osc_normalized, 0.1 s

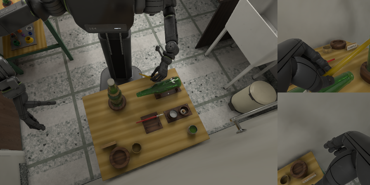R 547 -189 422, 11 75 -65, 84 -42 -34, 81, tips 13 -10 103, 18 89 104, 3 90 105, -11 90 102, -24 88 86. L 273 234 150, 27 -64 -72, -95 -7 -30, 6, tips 13 -28 105, 17 -47 106, 4 -47 105, -11 -46 103, -23 -42 92. Base. Camera 692 121 998, -36 3 -93, 3 100 2

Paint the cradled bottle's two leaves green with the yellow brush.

[0.000, 0.000, 0.000, 0.000, 0.000, 0.000, -1.00, 0.000, 0.000, 0.000, 0.000, 0.000, 0.000, 0.000, 0.000, 0.000, 0.000, 0.000, 0.000, 0.000, 0.000, 0.000, 0.035, 0.006, 0.002, 0.000, 0.000, 0.000, 1.00, 0.000, 0.000, 0.000, 0.000, 0.000, 0.000, 0.000, 0.000, 0.000, 0.000, 0.000, 0.000, 0.000, 0.000, 0.000, 0.000, 0.000, 0.000]
